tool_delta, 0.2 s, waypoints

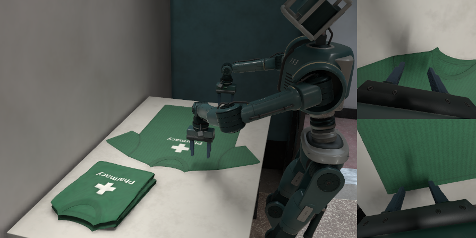R 265 795 1965, 1 100 0, -96 1 27, 61. L 89 788 1380, 1 100 -1, -95 1 30, 59. Base. Camera 1658, 0 41 91, 100 1 0

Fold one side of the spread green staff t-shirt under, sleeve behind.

R500500500500500500500 L498498504500500499501 B500500500
